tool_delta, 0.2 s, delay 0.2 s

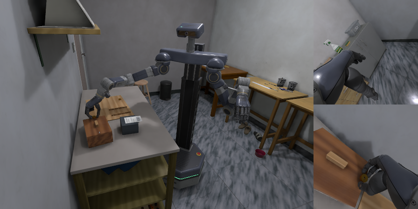R -404 581 988, 0 100 0, -88 0 -48, 24, tips 19 26 124, 24 66 125, 1 63 125, -10 41 63, -22 40 56. L 500 509 888, -6 98 -19, 28 20 94, 96, tips 15 12 123, 21 -106 124, 4 -106 125, -13 -107 122, -28 -104 102. Base. Camera 680, 1 44 90, 100 -3 0

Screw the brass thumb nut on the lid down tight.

R499500500500500500483t492513498i505486499m510498499r500500500l501500499 L500500500 B500500500
